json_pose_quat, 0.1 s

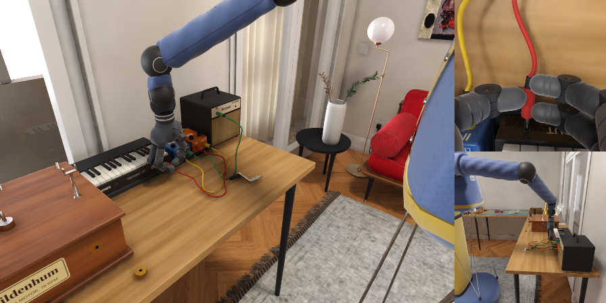R 838 -103 820, 1 -5 -100, 13 99 -4, 4, tips 0 -16 160, 15 9 162, -15 12 160. Base. Camera 172 487 1355, 52 -71 -48, -81 -59 0
{"arm": {"position": [0.838, -0.103, 0.820], "rotation": [0.008, 0.065, 0.998, -0.022], "gripper": 0.004, "thumb": [0.000, -0.016, 0.160], "index": [0.015, 0.009, 0.162], "middle": [-0.015, 0.012, 0.160]}, "base": [0.000, 0.000, 0.000]}

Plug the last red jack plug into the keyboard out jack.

{"arm": {"position": [0.845, -0.104, 0.821], "rotation": [0.009, 0.067, 0.997, -0.023], "gripper": 0.000, "thumb": [0.000, 0.003, 0.147], "index": [0.015, -0.009, 0.151], "middle": [-0.015, -0.003, 0.152]}, "base": [0.000, 0.000, -0.001]}
